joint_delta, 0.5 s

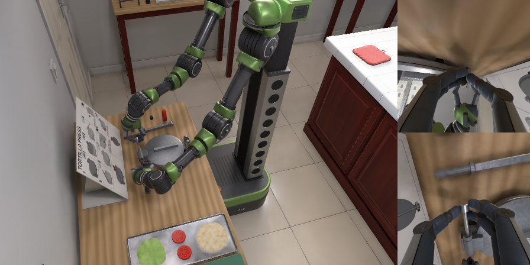R joints -37 37 60 -20 -68 -141, 614 146 919, -9 2 -100, -100 -2 9, 10, tips 0 -13 144, 12 16 146, -12 11 146. L joints 31 30 55 63 -80 157, 611 317 919, -10 -82 -57, 100 -9 -4, 4, tips 0 13 145, 12 -2 144, -12 -15 146. Torso joints 683. Base. Camera 640 1238 2133, -20 -64 -74, -96 28 2

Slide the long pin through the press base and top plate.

R481534442487516529490t500514494i500488496m500489495 L500500499500500499496t500495498i500500500m500509496 B500500500
